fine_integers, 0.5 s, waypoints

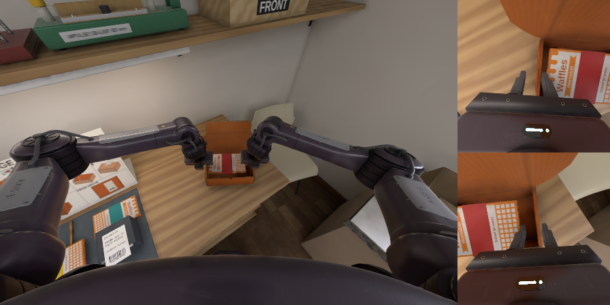R 537 -106 114, 33 -1 -94, 1 -100 2, 33. L 531 122 114, 34 3 -94, 3 -100 -2, 33. Base. Head 0 52. Camera 132 0 707, 62 0 -79, 0 -100 0
53656,-10619,11408,30822,240,5282,3335,53097,12248,11388,-30719,-486,-5347,3324,0,0,0,-9,8998

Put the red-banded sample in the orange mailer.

55625,-11026,11138,31016,740,5448,3503,54458,10769,11209,-30817,-938,-5482,3492,8,-11,1,-13,8998
